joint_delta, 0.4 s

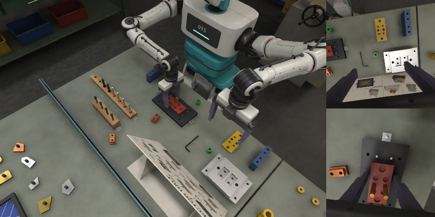R joints 85 10 -92 101 84 -82 2, 373 50 38, 1 10 -99, -100 1 -1, 68. L joints -24 128 31 92 124 -90 20, 435 393 261, 0 0 -100, 0 100 0, 128. Torso joints 362. Base. Camera 893 542 983, -39 -42 -82, -74 67 1

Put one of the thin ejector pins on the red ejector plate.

R562502550506571453502500 B500500500
